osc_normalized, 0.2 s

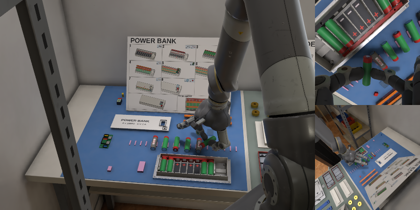R 513 -218 54, 19 0 -98, 98 2 19, 11, tips 0 -19 158, 30 109 169, 0 15 160, -30 112 168. Base. Camera -150 449 860, 67 -47 -57, -60 -79 -5

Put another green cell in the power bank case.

[-0.033, 0.067, -0.001, 0.007, -0.017, -0.516, 1.00, 0.000, 0.000, 0.000, 0.000, 0.000, 0.000, 0.000, 0.000, 0.000, 0.000, 0.000, 0.000, 0.000, 0.000, 0.000]
